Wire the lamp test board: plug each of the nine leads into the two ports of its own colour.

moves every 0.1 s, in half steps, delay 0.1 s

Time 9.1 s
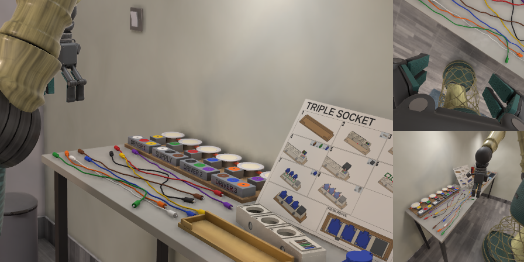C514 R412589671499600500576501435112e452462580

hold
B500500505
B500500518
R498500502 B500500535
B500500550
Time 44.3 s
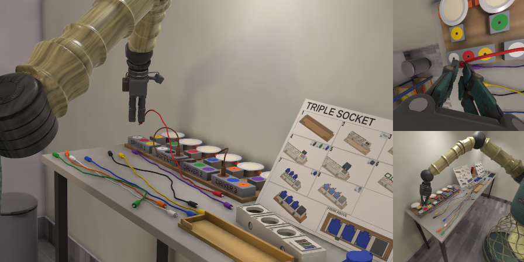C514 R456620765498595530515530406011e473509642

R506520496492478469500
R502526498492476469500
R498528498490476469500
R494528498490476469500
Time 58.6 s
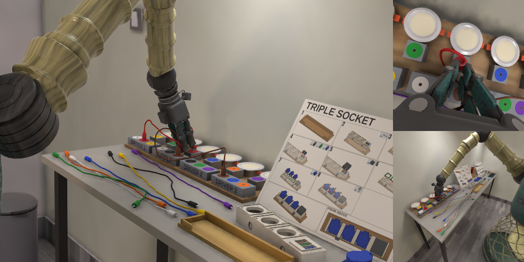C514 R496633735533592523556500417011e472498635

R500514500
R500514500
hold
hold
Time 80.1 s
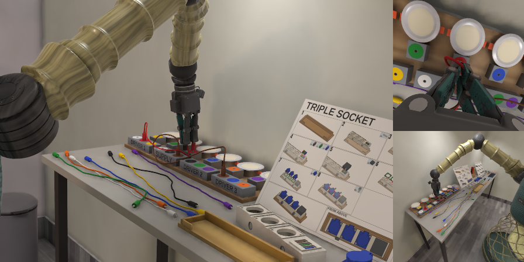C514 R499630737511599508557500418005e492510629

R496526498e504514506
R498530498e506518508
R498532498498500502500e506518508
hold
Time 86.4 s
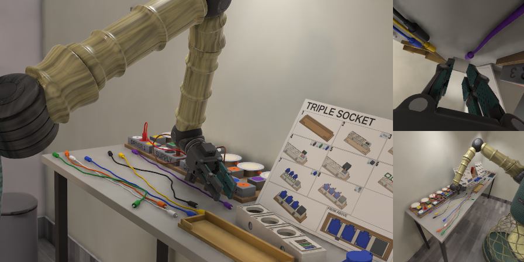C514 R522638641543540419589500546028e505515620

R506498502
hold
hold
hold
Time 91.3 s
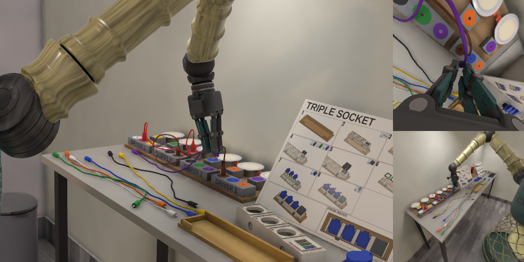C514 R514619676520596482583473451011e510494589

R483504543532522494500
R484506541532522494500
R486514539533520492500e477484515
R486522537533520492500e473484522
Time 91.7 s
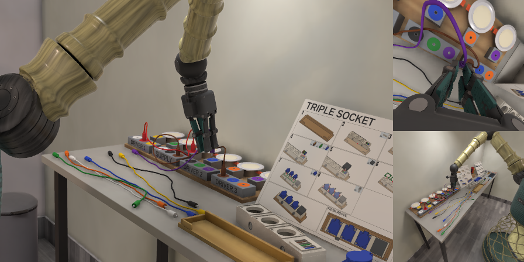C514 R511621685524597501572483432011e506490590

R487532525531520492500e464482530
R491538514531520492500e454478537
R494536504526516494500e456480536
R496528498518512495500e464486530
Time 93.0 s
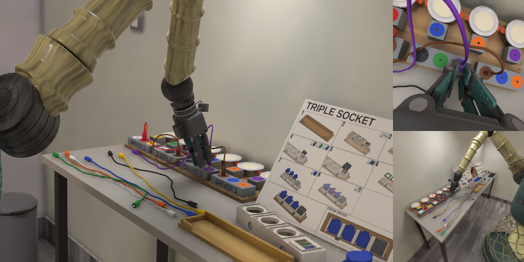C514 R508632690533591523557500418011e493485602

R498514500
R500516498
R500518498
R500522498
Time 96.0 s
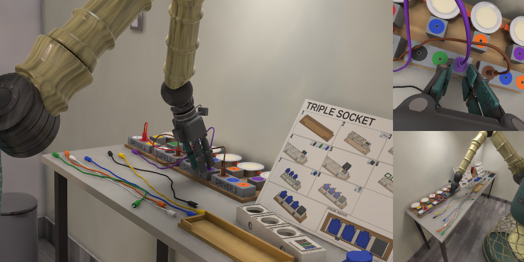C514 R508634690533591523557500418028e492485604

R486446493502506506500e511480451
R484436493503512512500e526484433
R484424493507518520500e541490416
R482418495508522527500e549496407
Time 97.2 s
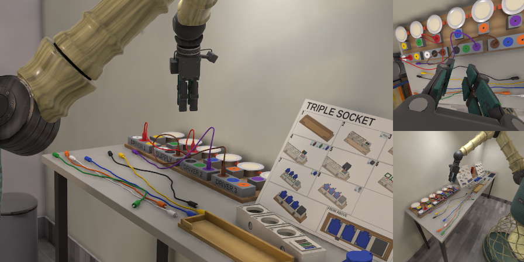C514 R495592694499595530512530405028e508483569

R446496563510524529500e508520539
R446502563510524529500e508522541
R448506565510524529500e506522540
R448508565510526529500e506524540
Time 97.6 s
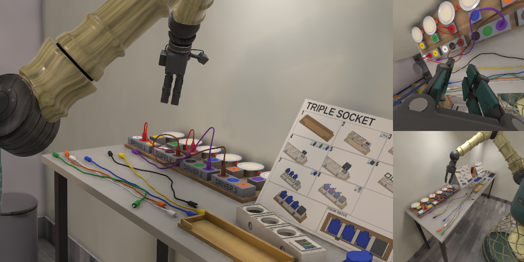C514 R483590707485592537488535407028e509487578

R448508563510526529500
R448510561510524529500
R450514561510524529500
R450516561510526529500
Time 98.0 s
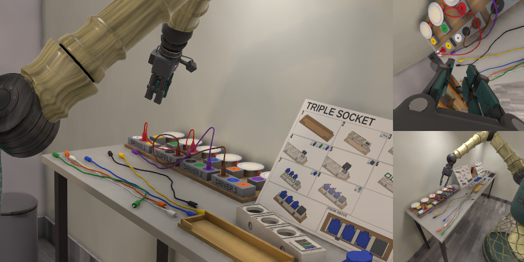C514 R472592721474584547463536414028e509491587

R450518561510526529500
R450520559510524529500
R452524559510524529500e505538546
R455528557510526529500
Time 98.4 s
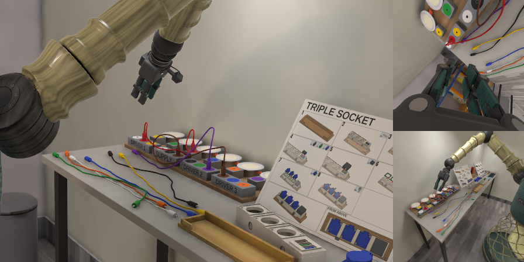C514 R462595734466575557441531425028e507496598

R455532555512526529500
R455538551512524529500
R459548548510524529500
R468558542510526529500
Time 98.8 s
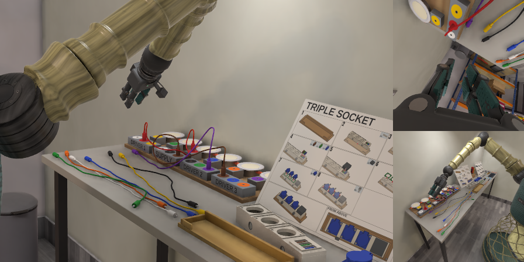C514 R452601746463563569423520440028e507504608

R478568529510526529500
R489578515510524527500
R500582506509518523500
R506584500507514516500e537596514
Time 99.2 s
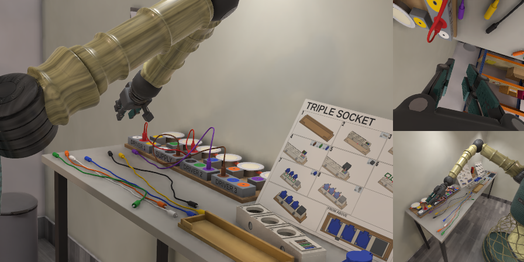C514 R447615753465550579410506457028e510519617

R514578503504508508500e527578510
R520562507e522568507
R529538512e520550497
R533516510e519534491
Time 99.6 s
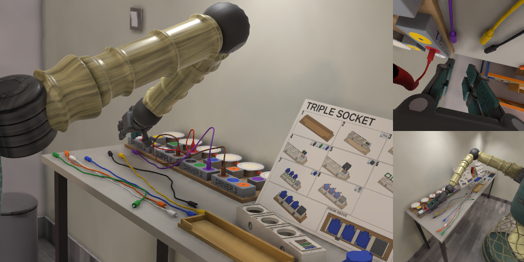C514 R450631754467546583407500463028e517537619

R526504507e512520493
R512498507e506510496
Re502504498
R502500500
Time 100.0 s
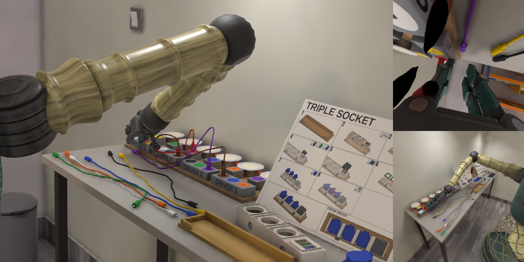C514 R456633756467545583407500462028e520542618

hold
hold
hold
R496504500505500490492
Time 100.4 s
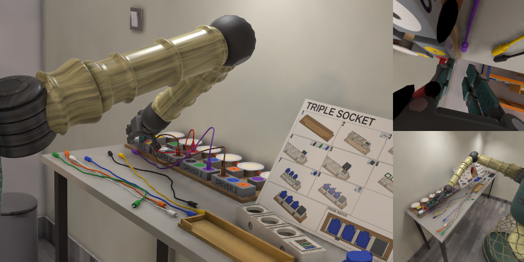C514 R456633756467545583407500463028e520542618

R496510500507500480500e473466522
R494512500509498477500e464460528
R494516500509498478500e464466528
R498522500505500486500e479488521
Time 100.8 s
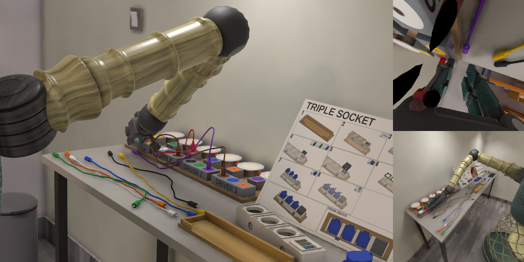C514 R455634756472544585408513463027e515536621

R502524504
R500530502
R500522502
R500512500
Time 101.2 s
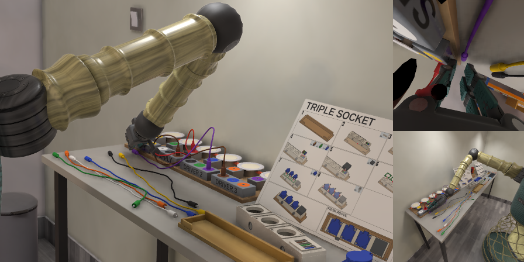C514 R455639756475544586409519463019e513536624

R498512500
R494508498
R488504495
R484504495
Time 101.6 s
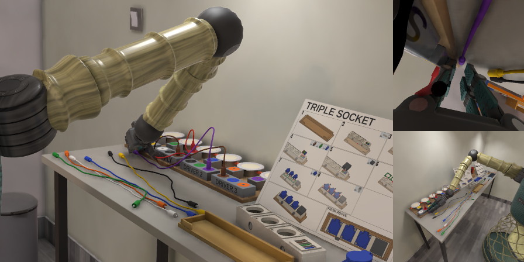C514 R455641756475544586409520463020e513538625

R482504495498500502500
R492506498495500512500
R502508500491498520500
R508510502489498523500
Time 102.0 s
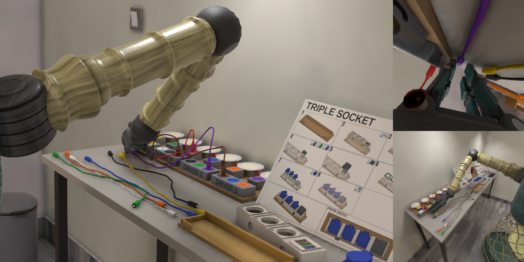C514 R452641755474544586408516463020e513539625

R506506502491500523500
R502504502495500514500
hold
hold
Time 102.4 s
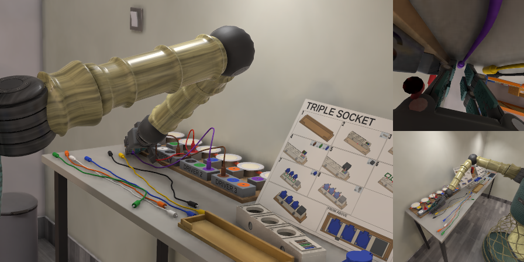C514 R454643755466545583407500462019e520549620

R500502500500500500490
R500502500500500500490
R500502500500500500490
R498502500500500500487
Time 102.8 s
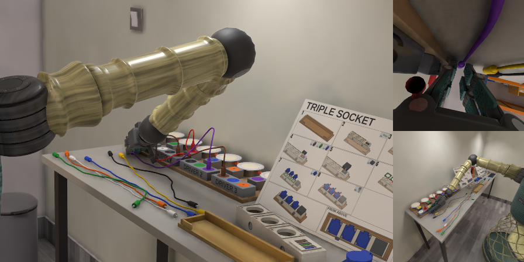C514 R454643755466545583407500462012e520549620

hold
hold
hold
hold
R498494500
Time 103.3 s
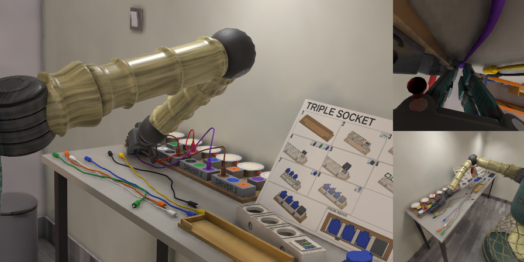C514 R454643755466545583407500462011e520549620

R498484500498498498500
R498464496498494494500
R495448488497490488500
R490440469493484480500
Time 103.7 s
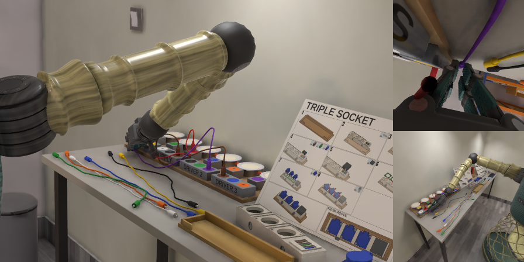C514 R454638755465547581409502459011e520546619

R485438449492478471500
R488440427490476469500
R497444414490476469500
R511450408490476469500
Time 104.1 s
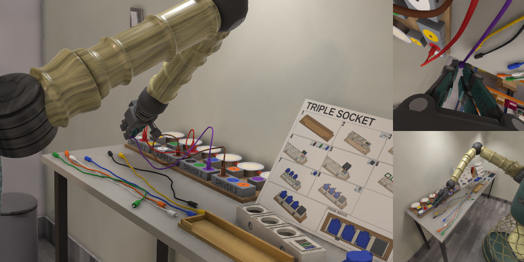C514 R452625742464558573418517445011e514522614

R525456409488476469500
R535460412488474469500
R539462412488474469500e494436426
R545466412490476469500
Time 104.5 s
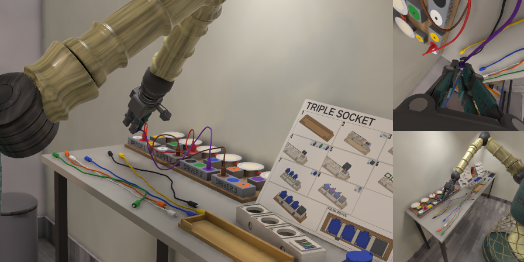C514 R457616723466571562435530430011e510502601

R549468415490476469500
R553470419488474469500
R559472423488474469500
R566478428490476469500e504474430
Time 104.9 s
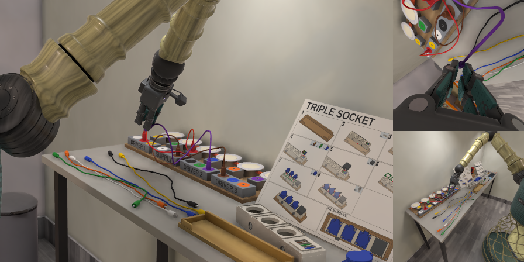C514 R468609705473581551456537418011e510491584

R574482432490476469500e506480436
R580486438490476469500e503484444
R583490445490476469500e503488452
R587496453490476469500e502492462
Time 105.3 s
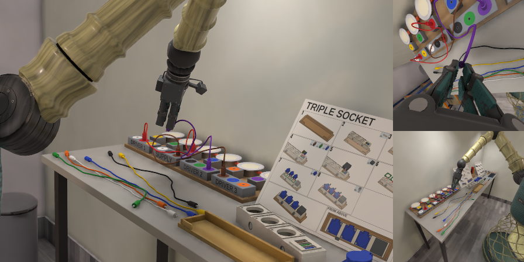C514 R485605691483589542480539410011e511487570

R593498457490476467500e500494470
R594502463490476467500e499496478
R596504469490476469500e499496486
R596508471488476469500e498496494
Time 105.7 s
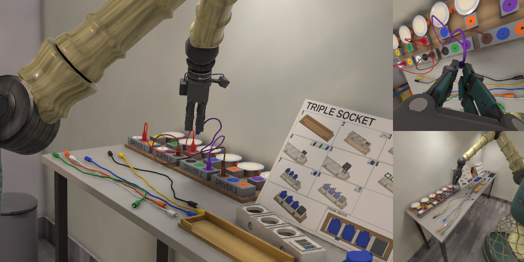C514 R505605682497594534505534406011e513486562

R598510474490476467500e496496498
R596514473490476467500e496496502
R596520473490476467500e496498508
R594532475492476469500
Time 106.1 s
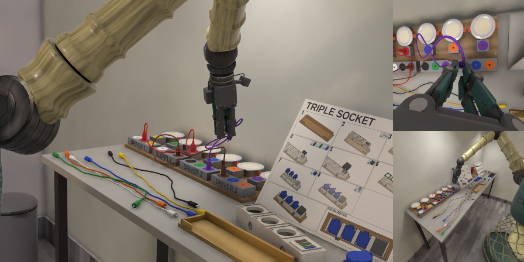C514 R525608676513595528529523407011e513486560

R585544477492476469500
R561562481490476467500e479490559
R535574490490476467500
R512570497494480474500
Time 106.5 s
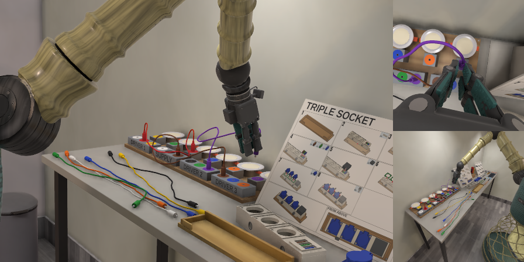C514 R541619672529592525549509413011e512486566

R500558498495486482500
R496540498497492490500
R498524500
R500512500
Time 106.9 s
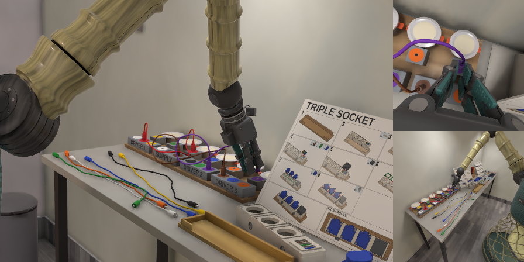C514 R542630671537589525557500418011e504484583

hold
R498498500
hold
hold
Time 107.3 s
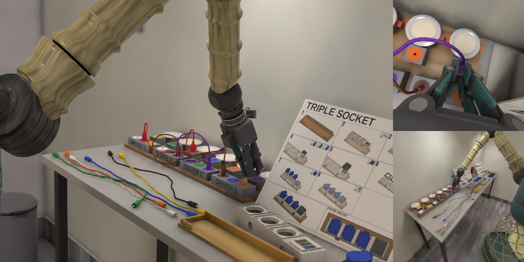C514 R542631671537589525557500418011e504485584

R500502500
R500506500e508506496
R498510500e510508501
R498514500e506508506
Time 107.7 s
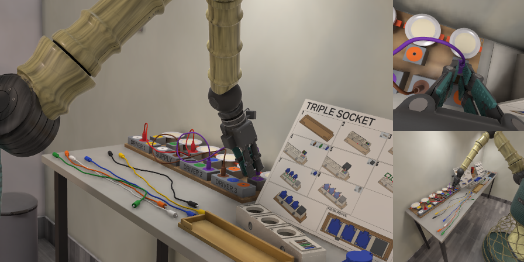C514 R542632671537589525557500418011e505486584

R498518500e503510510
R498518500e505510510
R500522500500500502500e507512510
R500526500
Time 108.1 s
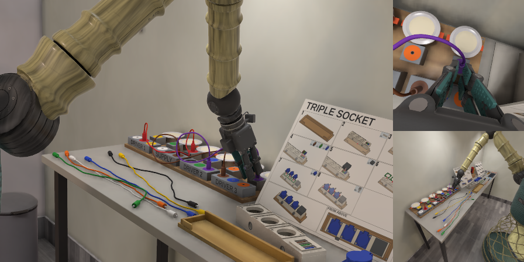C514 R542635671538589526557500418011e506487585

R500520500
hold
hold
R498508500
R498498500
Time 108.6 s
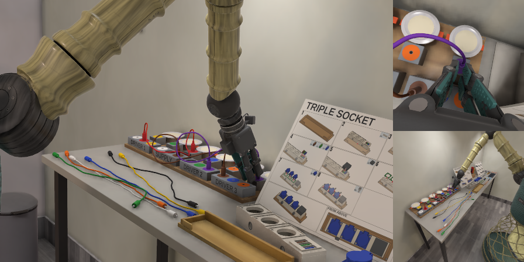C514 R542635671539588527557500418011e506488586

R498496500
hold
hold
R498496500500500500516
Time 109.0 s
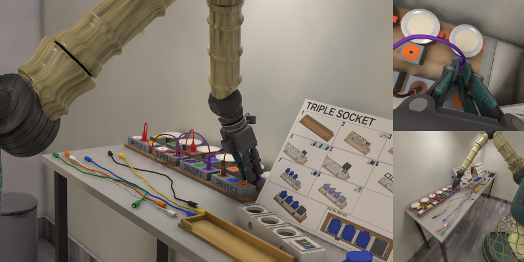C514 R542635671537589525557500418011e506487586

hold
hold
hold
R498498500
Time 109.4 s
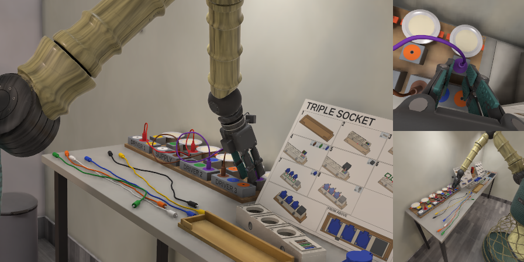C514 R542635671537589526557500418028e506487586

R498492500
R494480498
R490468493
R486456491496498500500e488476471
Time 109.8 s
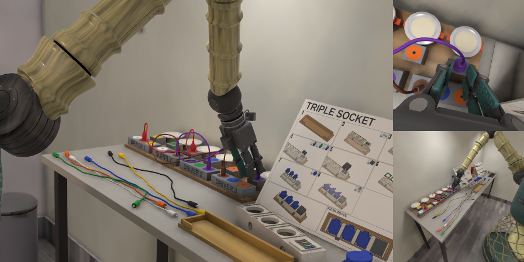C514 R541632671537589526557500418028e505486584

R485442489488496499500e488474463
R485430489480492499500e490476461
R485420489470488498500e492478461
R485414489464486500500e494484470
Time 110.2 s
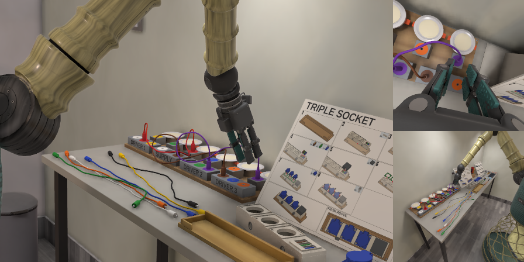C514 R538619669537591518560491421028e502480577

R486414491464486500500e491486479
R487416489464486500500e484484491
R485416487462486502500e478482499
R475428477462486502500e474480500
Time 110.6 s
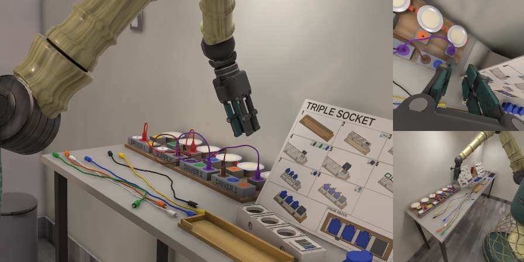C514 R535600666536593497568471433028e500476571

R462448460464484500500e472478500
R455470445464484500500e472476500
R451488439464484502500e474480506
R449500439464484504500e475486513
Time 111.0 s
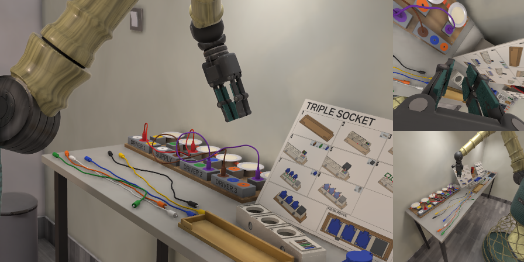C514 R527591656537590477576456451028e494471571

R449506441464484504500e477488515
R451510441464482504500e479492519
R451516441464482504500e481494523
R451520441464482506500e484496527
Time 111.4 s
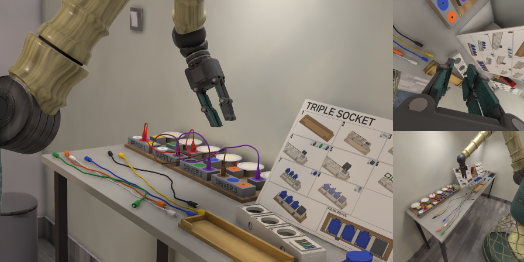C514 R517592643539583460582449474028e489469573

R453522443466482506500e486500529
R455528447465482508500e490504535
R457536449465482508500e493512544
R461544454465482508500e497518552
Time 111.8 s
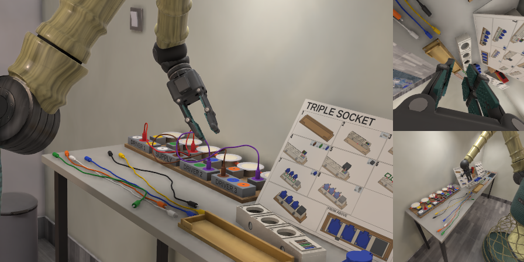C514 R507598631542573446586449499028e486468579

R464552458467482510500e503526560
R472558468467482512500e508534571
R481568479469482512500e511548581
R489574487469482512500e515558585
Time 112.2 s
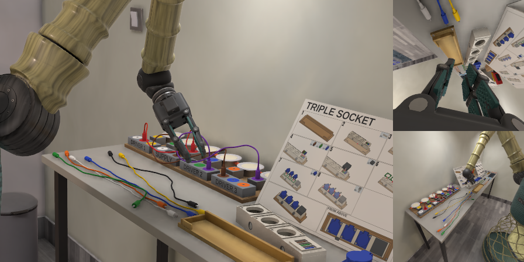C514 R500610623546561435588458523028e486474592

R494578496469482514500e517568587
R500576502471482516500e515572585
R502572504471480516500e514572577
R504560506471480516500e512568565
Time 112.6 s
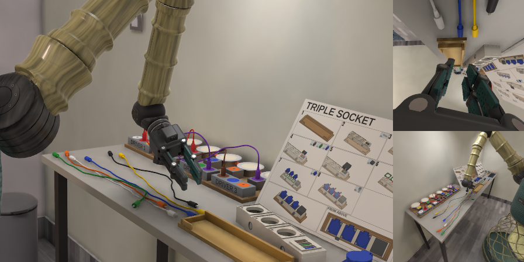C514 R500627622549550429587476543028e489488611

R504548506473482516500e509560553
R504536506477484517500e506546538
R502522504481488513500e505532524
R500512502490492507500
